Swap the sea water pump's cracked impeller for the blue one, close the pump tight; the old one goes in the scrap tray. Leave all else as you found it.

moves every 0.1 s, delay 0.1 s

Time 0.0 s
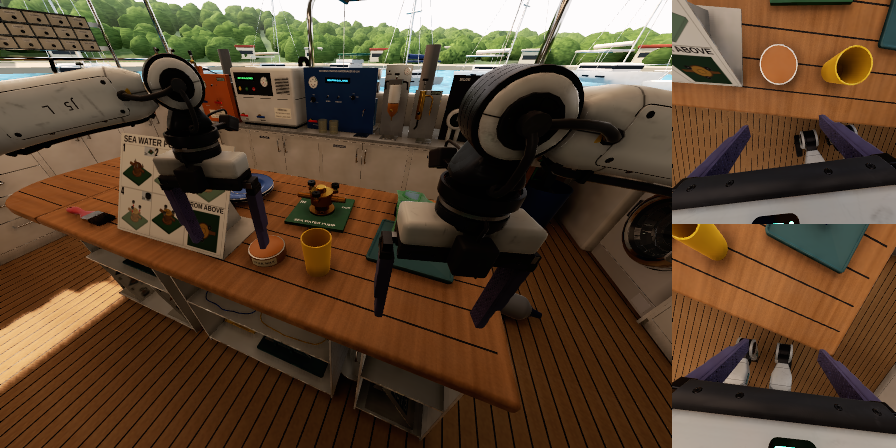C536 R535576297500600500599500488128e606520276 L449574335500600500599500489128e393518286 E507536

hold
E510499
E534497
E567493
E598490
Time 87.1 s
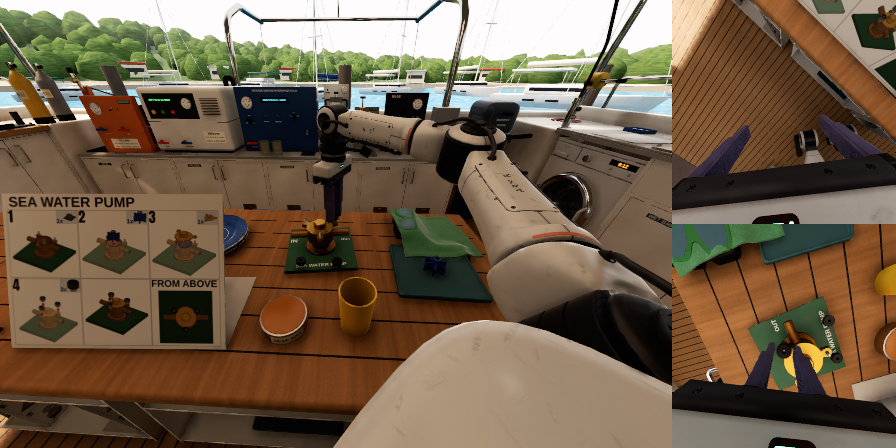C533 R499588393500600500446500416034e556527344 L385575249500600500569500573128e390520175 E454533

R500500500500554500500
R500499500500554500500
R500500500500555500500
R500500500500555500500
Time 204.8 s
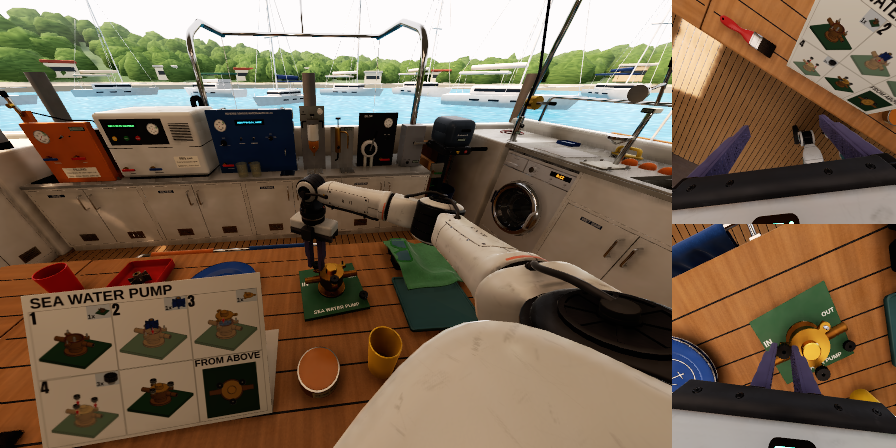C533 R485626382500600500587500451025e550559344 L385575249500600500569500573128e390519175 E454533

R502500500500555500500
R502500500500555500500
R502500500500555500500
R502500500500555500500
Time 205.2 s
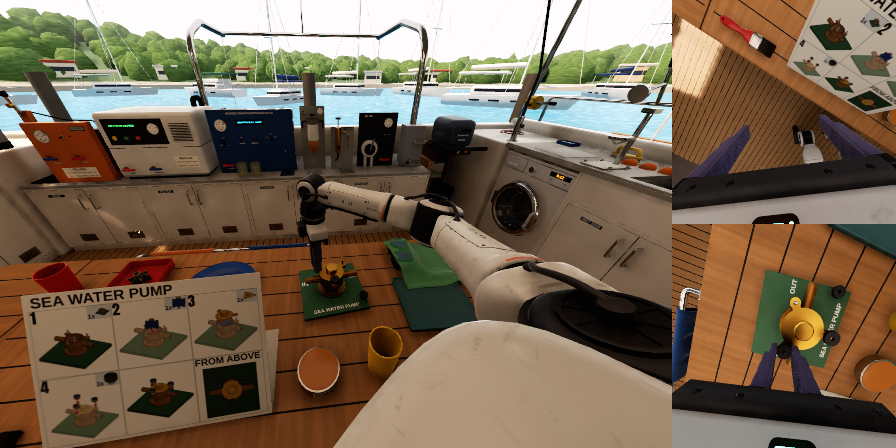C533 R485626382500600500522500402025e550560343 L385575249500600500569500573128e390519175 E454533

R502500500500555500500
R502500499500554500500
R502500499500554500500
R501500499500555500500
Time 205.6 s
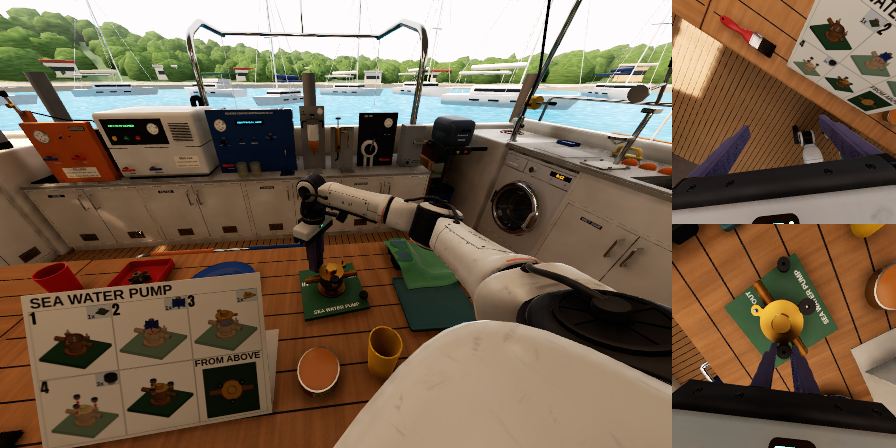C533 R485626382500600500442500418025e550562343 L385575249500600500569500573128e390519175 E454533

R501500499499555500500
R501500499499555500500
R501500499499555500500
R501500498499555500500
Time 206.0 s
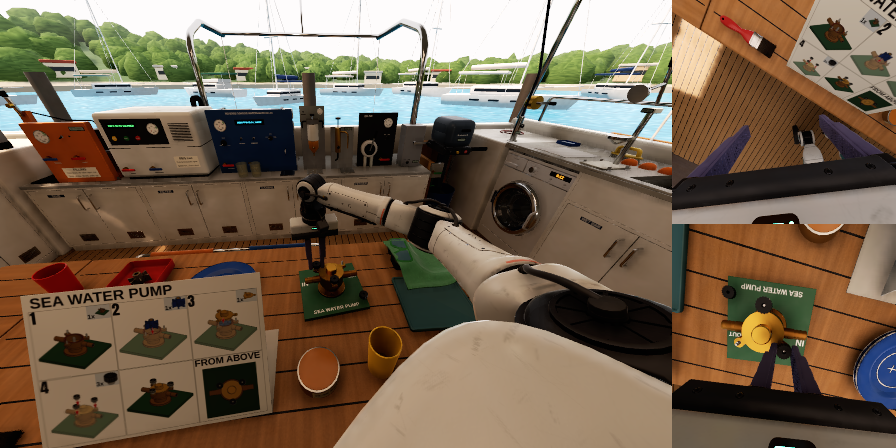C533 R485626382500600500401500488025e550563343 L385575249500600500569500573128e390519175 E454533

R501500498500555500500
R500500499500555500500
R500500499500555500500
R500500499500555500500
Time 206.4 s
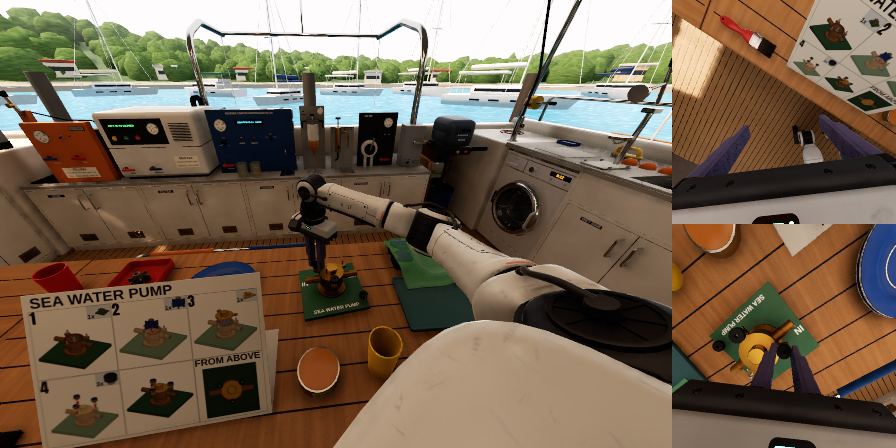C533 R486626382500600500424500565025e549565342 L385575249500600500569500573128e390519175 E454533

R501500500500552500500
R501500499500533500500
hold
R500500499499503500500
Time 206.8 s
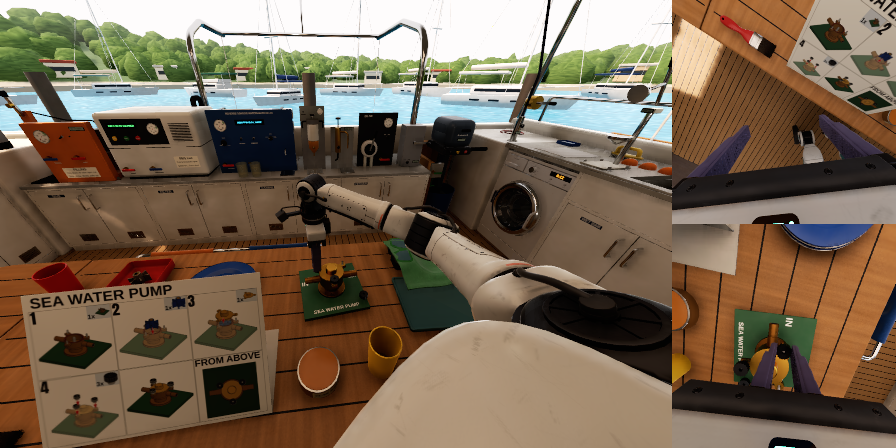C533 R486626382500600501482499598025e549567342 L385575249500600500569500573128e390519175 E454533

hold
hold
R501500499500501500510
hold
hold
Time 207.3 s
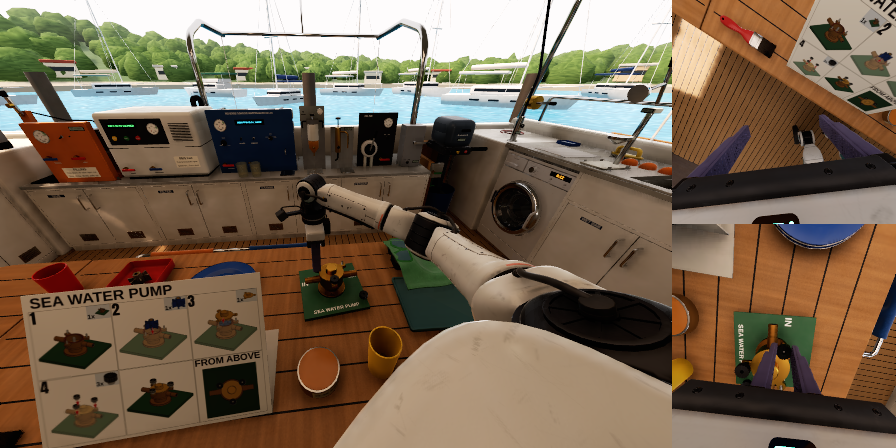C533 R486626382500600501484499599025e549567341 L385575249500600500569500573128e390519175 E454533

hold
R499499501
R499493501
R501485500500497500500
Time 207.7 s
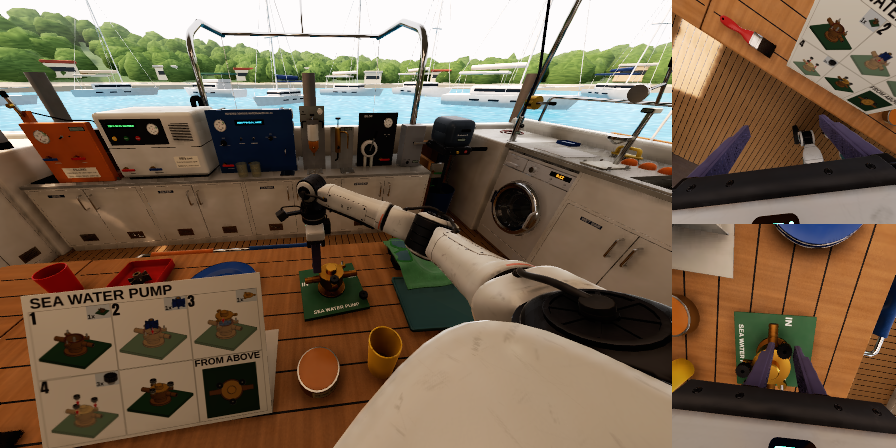C533 R486626382500600500485500599035e549567342 L385575249500600500569500573128e390519175 E454533

R506479498500486500500
R512479495500472500500
R520487492500460500500
R526496490499453500500
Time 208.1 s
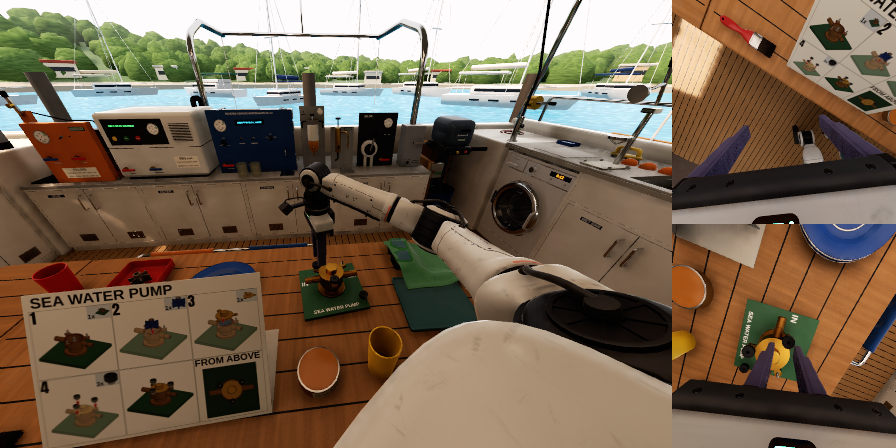C533 R489617380500600501456499590035e552563343 L385575249500600500569500573128e390519175 E454533

R528500489499450500500
R529500489500449500500
R529500489500449500500
R529500489499449499500
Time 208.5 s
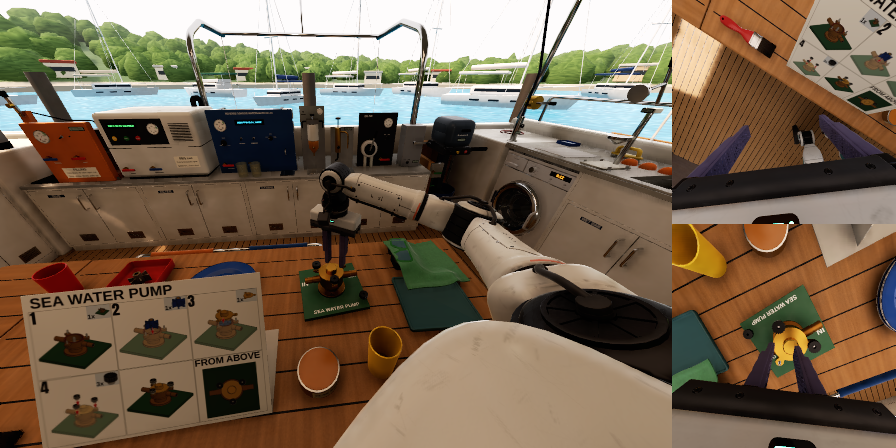C533 R502617376500600501406499535035e566560341 L385575249500600500569500573128e390519175 E454533

R528500489499449499500
R528501489500449500500
R528503489500449500500
R527506490499449500500
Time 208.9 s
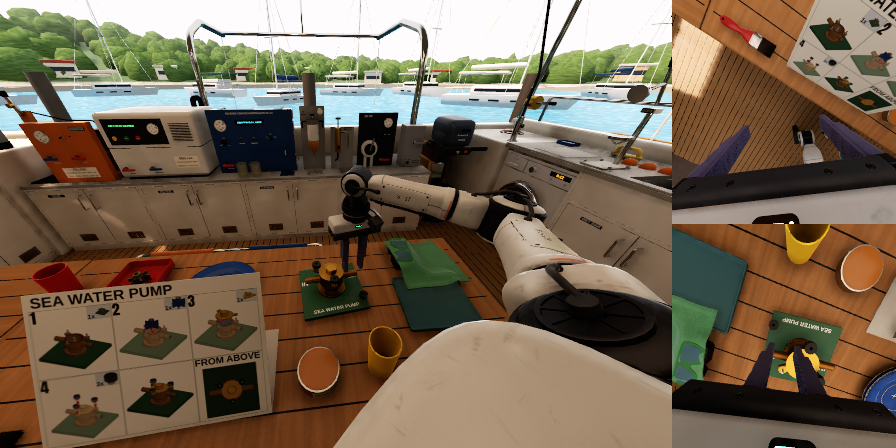C533 R515617371500600501409500459035e580555337 L385575249500600500569500573128e390519175 E454533

R521515492499449500500
R515523494500450500500
R508528497500456500500
R502528500500465500500
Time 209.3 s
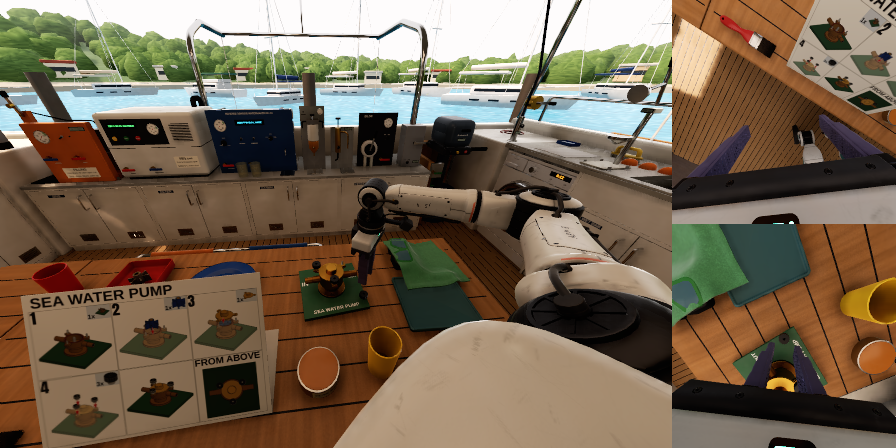C533 R523625368500600501463500407035e589551333 L385575249500600500569500573128e390519175 E454533

R500524500500480499500
R500517500
R500510500
R500505500
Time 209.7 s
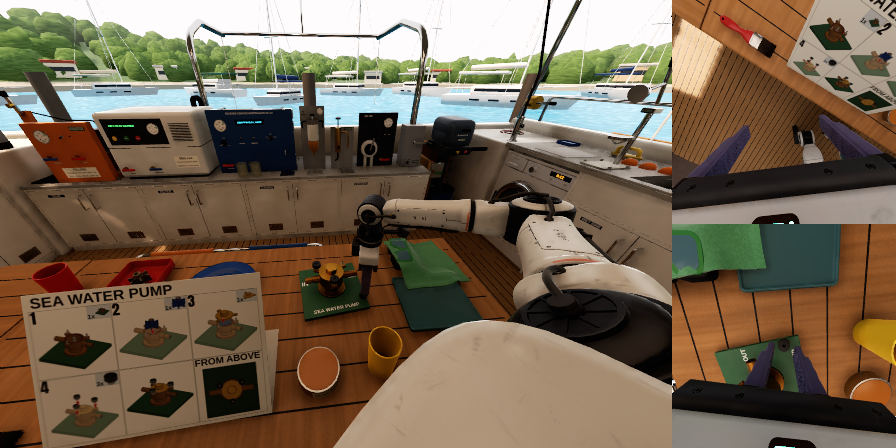C533 R523634368500600500487500401035e588553333 L385575249500600500569500573128e390519175 E454533

hold
hold
hold
R498508500
R497517500499500501500
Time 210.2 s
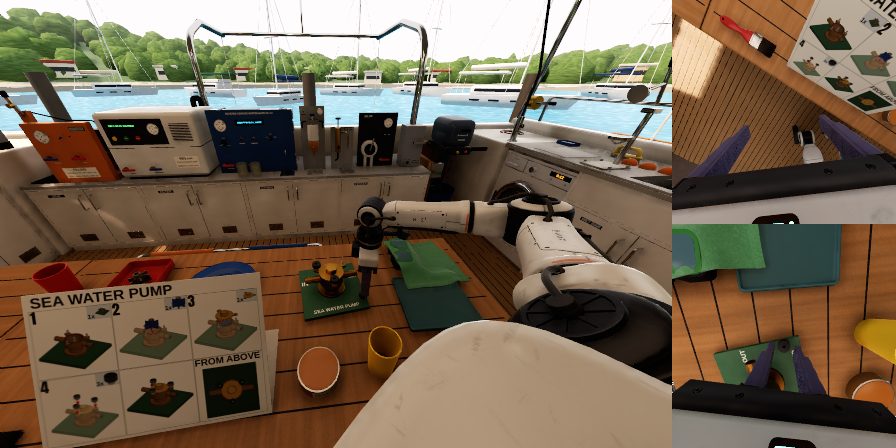C533 R523635368500600500486501401035e588554333 L385575249500600500569500573128e390519175 E454533

R498520500
R500517500500500500500
R500510500
hold
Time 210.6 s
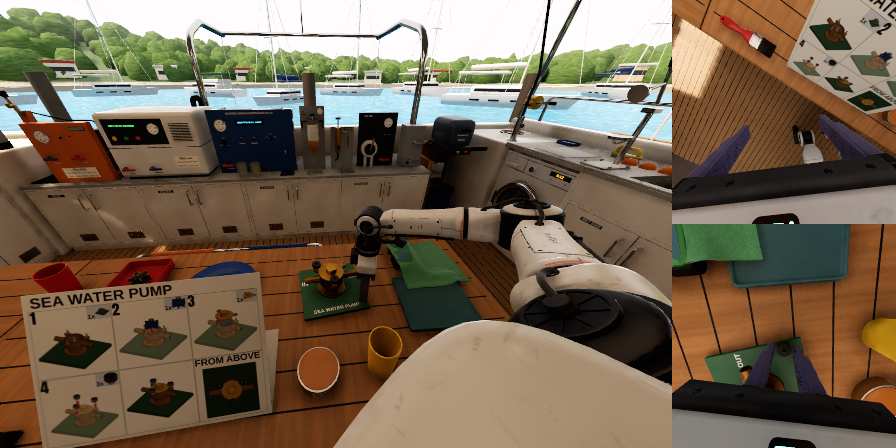C533 R522643368500600499487499401035e586557333 L385575249500600500569500573128e390519175 E454533

hold
R500500500500500500465
hold
hold
hold
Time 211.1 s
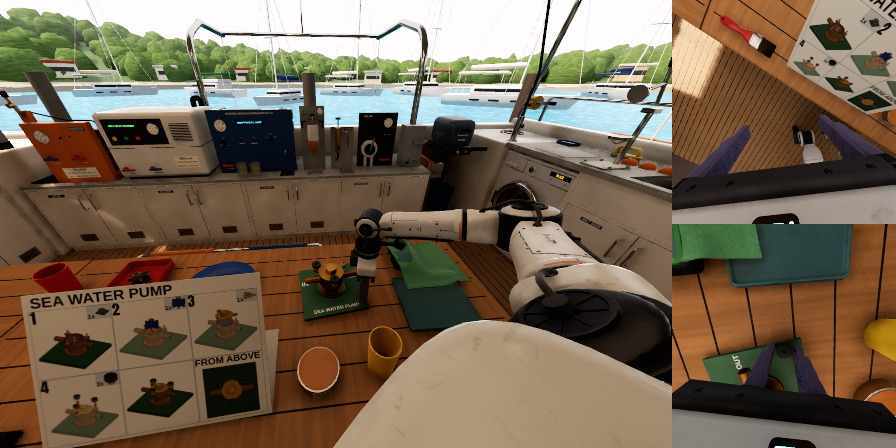C533 R522643368500600500487500401026e586557333 L385575249500600500569500573128e390519175 E454533

hold
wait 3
R500493500500499500500
R500484500500495500500
R500475500500481500500
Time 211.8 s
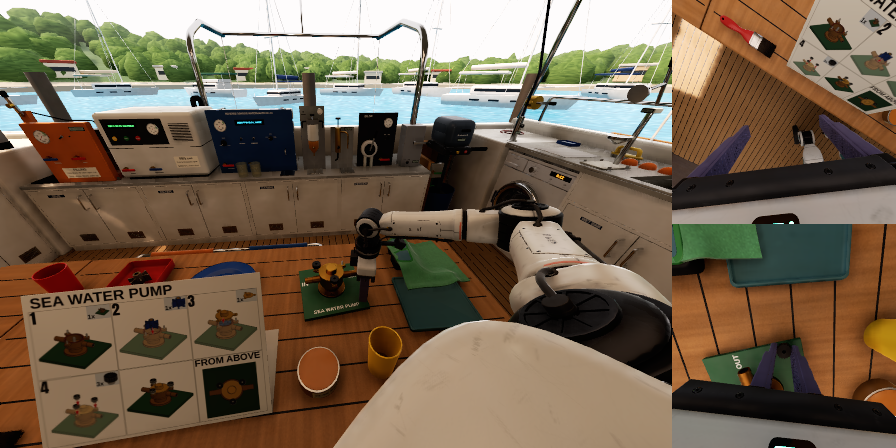C533 R522642368500600500487500401025e587556333 L385575249500600500569500573128e390519175 E454533

R500469500500466500500
R500466500500457500500
R500466501500453500500
R497468504500452500500
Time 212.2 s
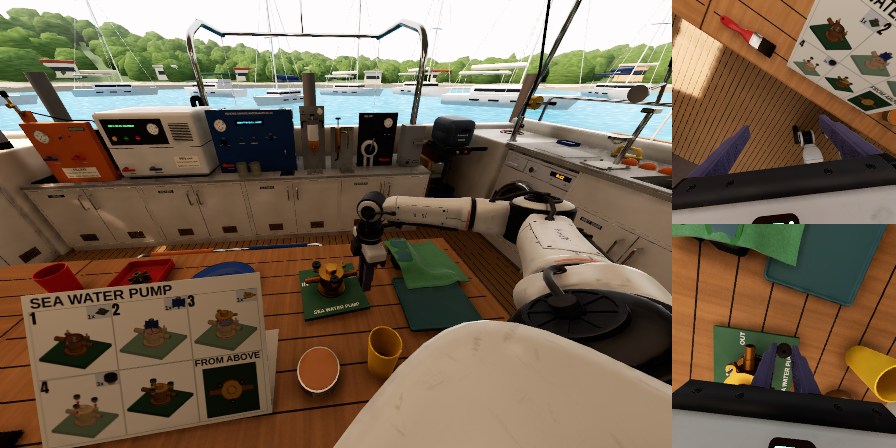C533 R522629368499600500532501405025e589552333 L385575249500600500569500573128e390519175 E454533

R493471508500452499500
R486480516500452499500
R481490523500452500500
R478497526500451500500
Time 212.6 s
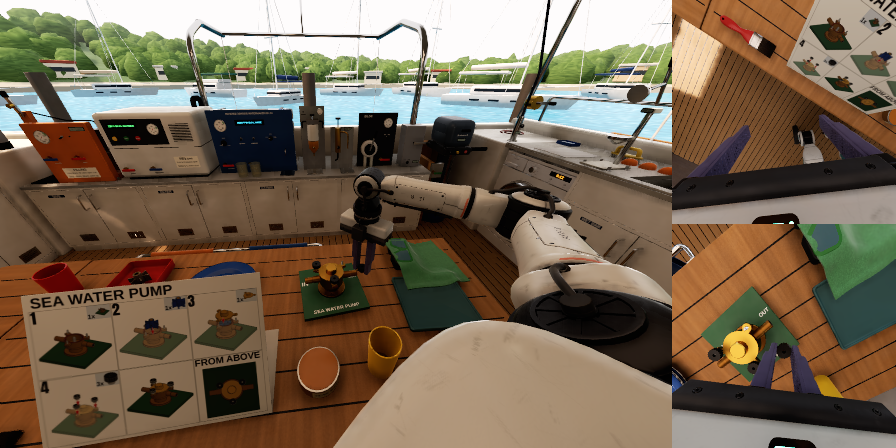C532 R519617372500600500587500451025e585553335 L385575249500600500569500573128e390519175 E454533

R478500526501452500500
R479503525501459500500
R482505522501468500500
R488508514501482500500
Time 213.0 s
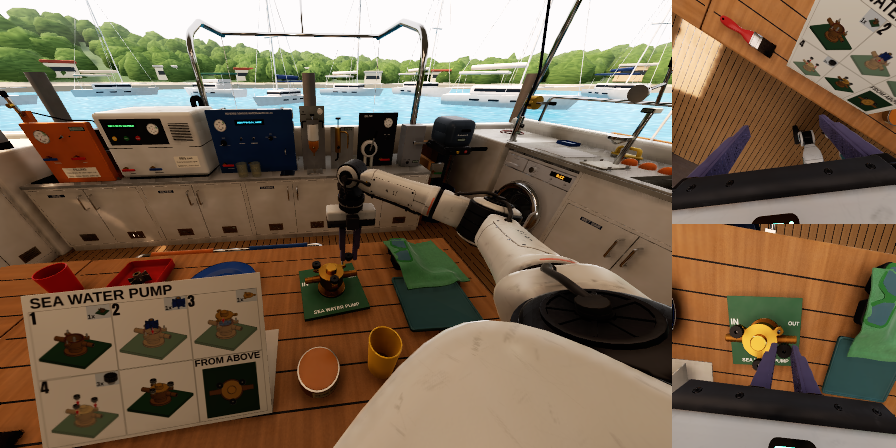C533 R509617383500600499598501518025e571558340 L385575249500600500569500573128e390519175 E454533

R495510507502494500500
R499509502
R500506500
hold
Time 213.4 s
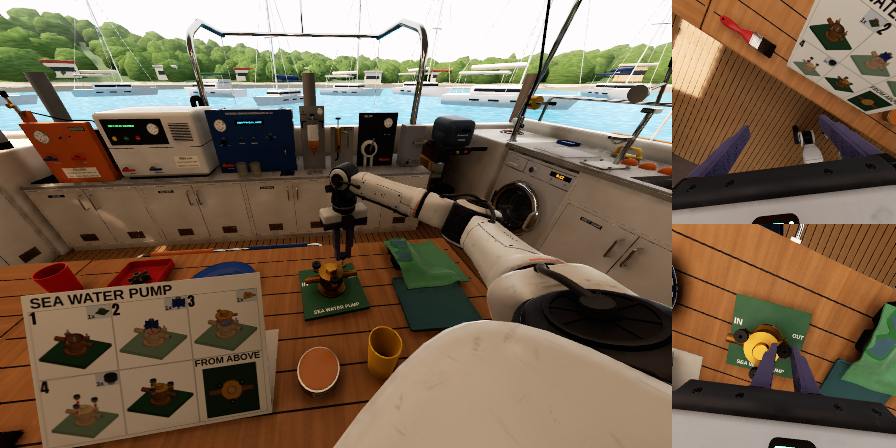C533 R506620386500600500594500534025e566560341 L385575249500600500569500573128e390519175 E454533

hold
R500500500
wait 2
R500501499
R500502499
R500503499
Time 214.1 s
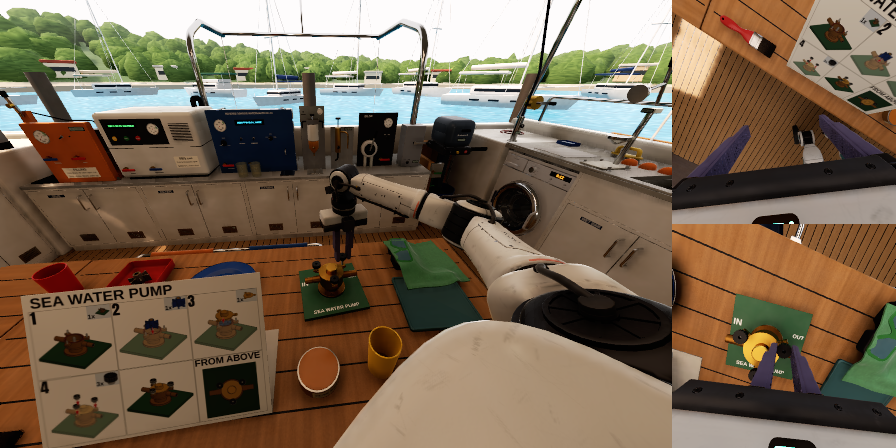C533 R506621386500600500594500534025e566560341 L385575249500600500569500573128e390519175 E454533

R500504500
R500505500
R500505500
R500503500
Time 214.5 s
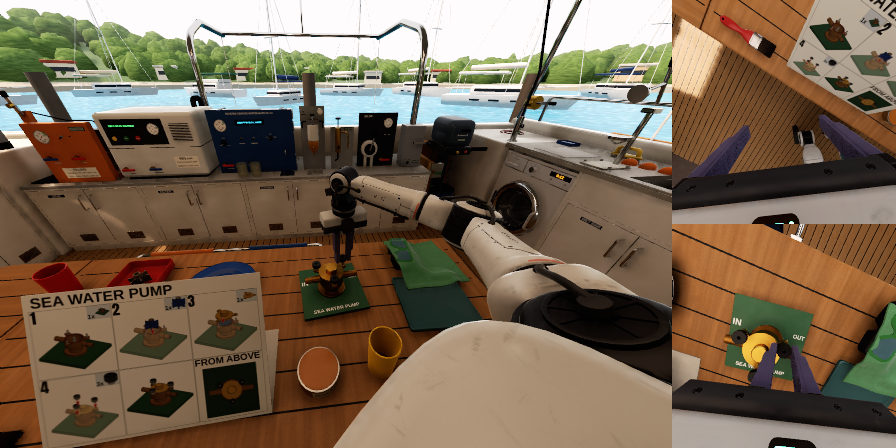C533 R506623386500600500594500534025e566560341 L385575249500600500569500573128e390519175 E454533

hold
hold
R500502500
R500504500
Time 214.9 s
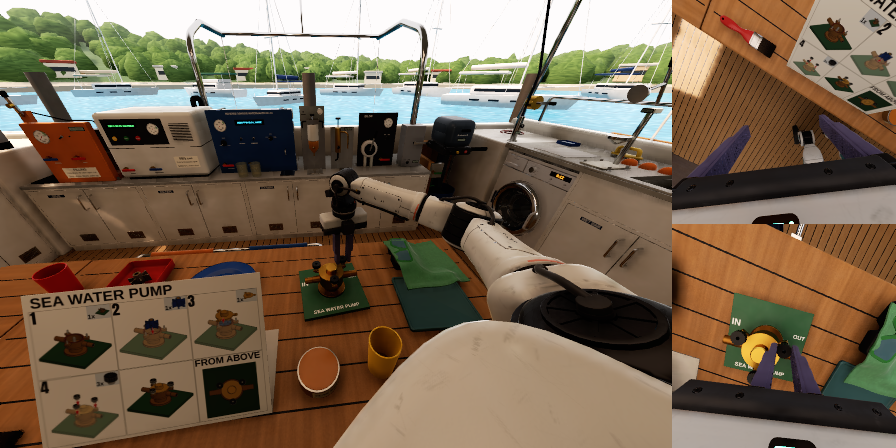C533 R506624386500600500594500534025e566560341 L385575249500600500569500573128e390519175 E454533

R500504500
R500503500500504500500
R500503499500523500500
R500503500499544500500
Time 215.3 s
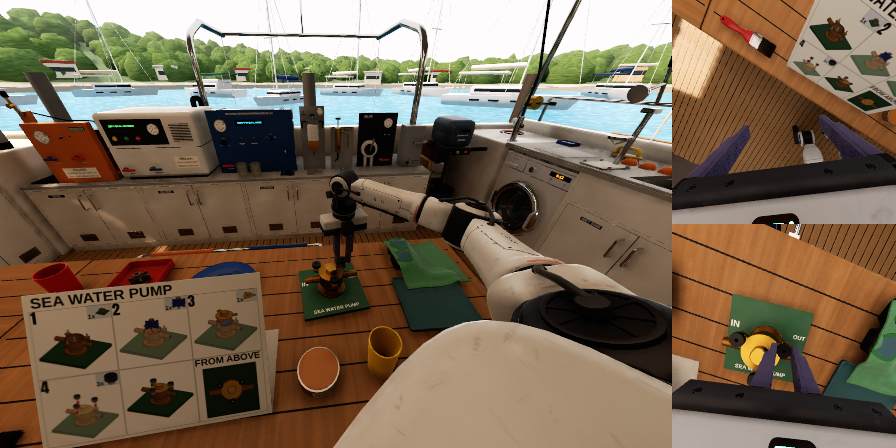C532 R506625386500600500596500527025e566561341 L385575249500600500569500573128e390519175 E454533

R500503500499553500500
R500503500500555500500
R500503499500555500500
R501503499499556500500
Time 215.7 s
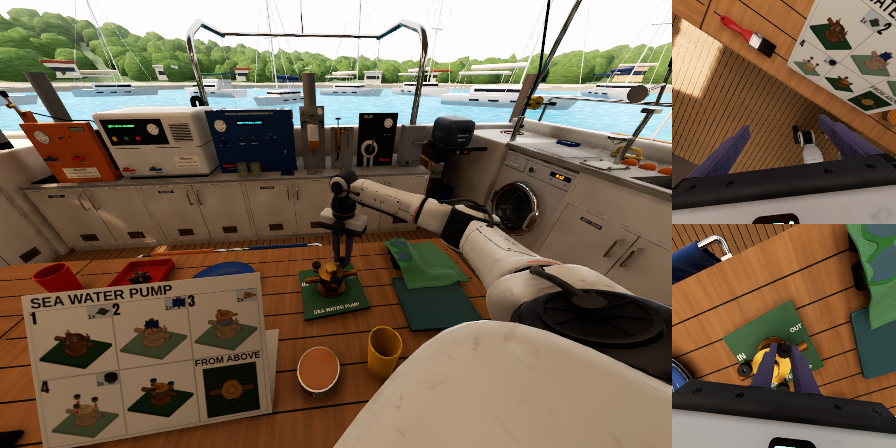C532 R506625386500600500587500451025e566562341 L385575249500600500569500573128e390519175 E454533

R501503499499556500500
R501503499499555500500
R501503499499555500500
R502503499499556500500
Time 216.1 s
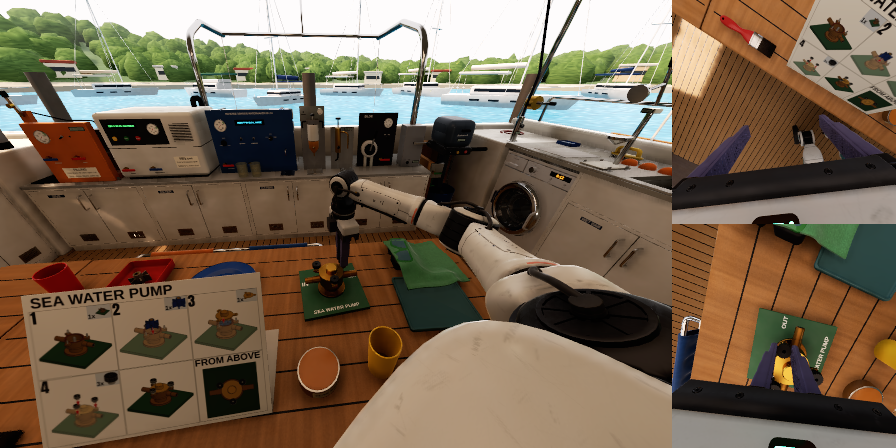C533 R506625387499600500511500401025e565563340 L385575249500600500569500573128e390519175 E454533

R502503498499556499500
R502503498499555499500
R502503498499555500500
R502503497499555500500
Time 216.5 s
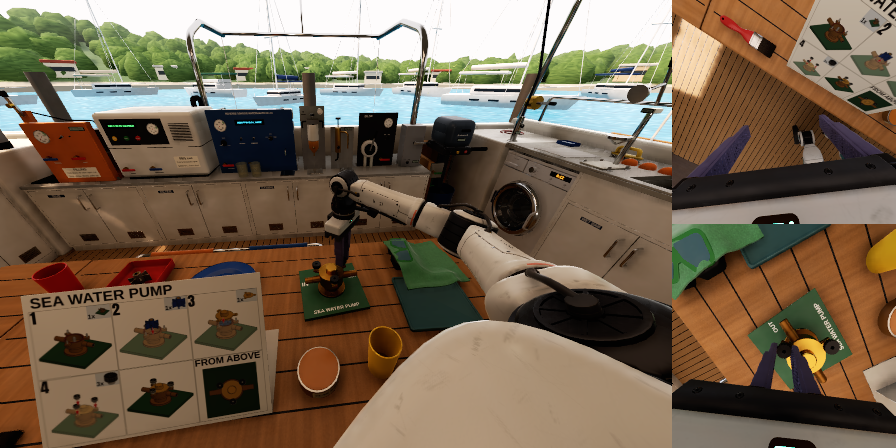C533 R506625387499600501442500419025e565564340 L385575249500600500569500573128e390519175 E454533

R501503497499555500500
R501503497498556500500
R501503497498556500500
R501503497498555500500
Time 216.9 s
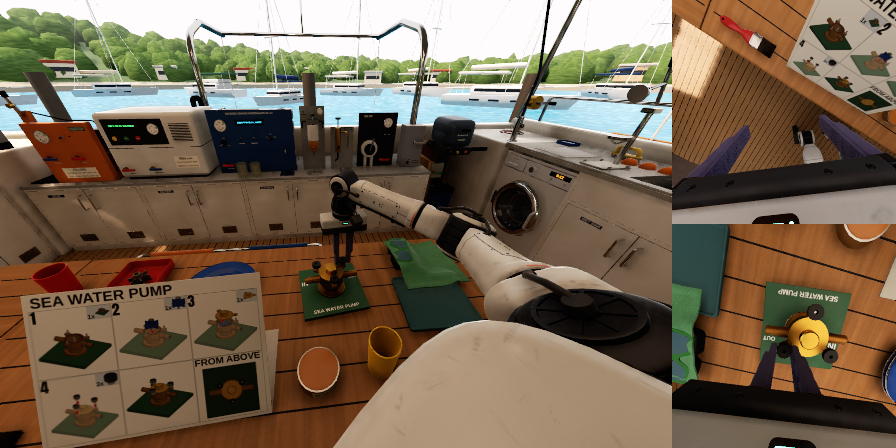C533 R506625387500600501401500489025e565566340 L385575249500600500569500573128e390519175 E454533

R500503497498555500500
R500503497499555500500
R500503497499555500500
R500503497499555501500
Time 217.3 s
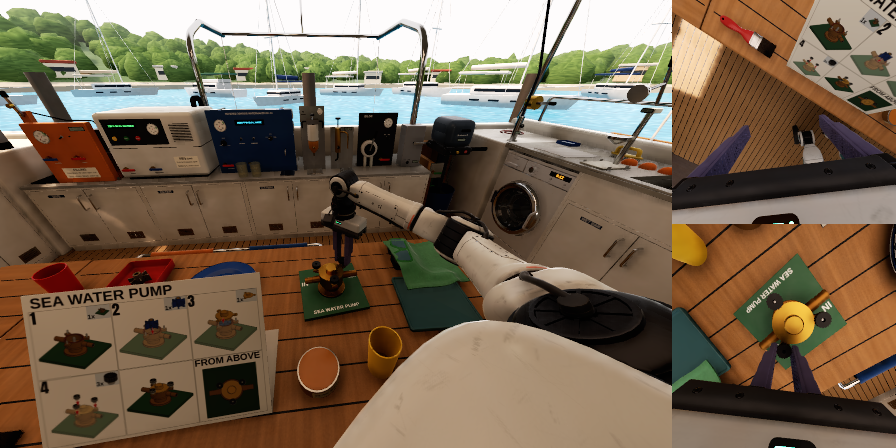C533 R506625387500600501432500573025e564568339 L385575249500600500569500573128e390519175 E454533

R499503497499555501500
R499503497499552500500
R499503498499532500500
R499503498499511500500
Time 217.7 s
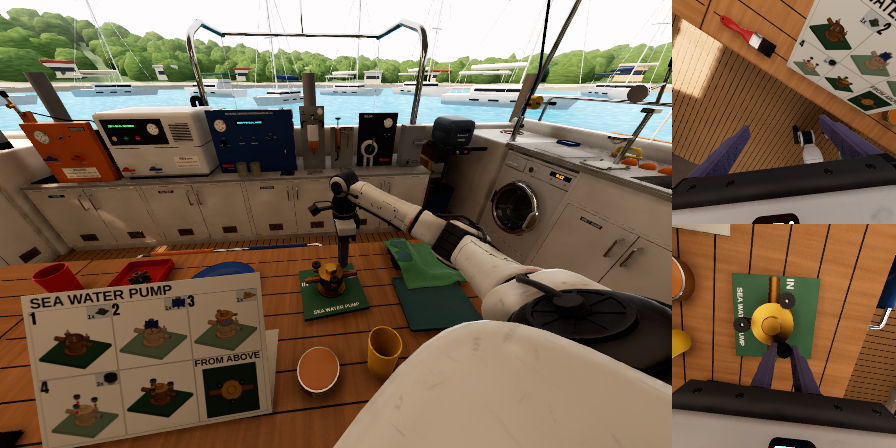C533 R506625387500600501494499600025e563570339 L385575249500600500569500573128e390519175 E454533

hold
hold
R499503498499500500510
R499503498499500500509
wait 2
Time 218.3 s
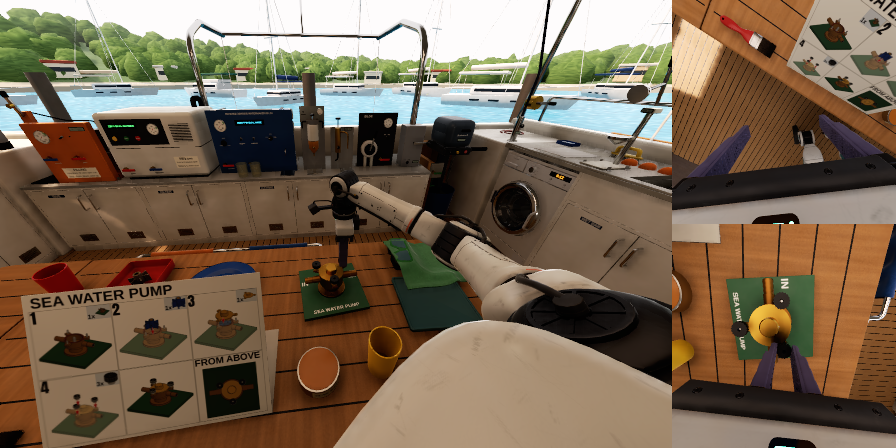C533 R506625387500600501496499600025e563570339 L385575249500600500569500573128e390519175 E454533

R500500500500496500500
R500499500500477500500
R501499500500457501500
R501500500500447501500
